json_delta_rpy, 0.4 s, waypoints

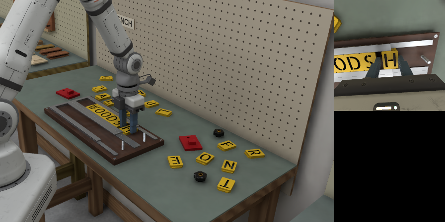R 409 -272 36, 1 -1 -100, -67 -74 0, 43. Base. Camera -721 -470 651, 90 6 -43, 9 -99 6

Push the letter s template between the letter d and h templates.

{"arm": {"position": {"x": 16.6, "y": 17.2, "z": 8.3}, "rotation": {"roll": 0.1, "pitch": -0.1, "yaw": 0.0}}, "base": {"forward": 0.3, "left": 0.0, "turn_left": 0.0}}
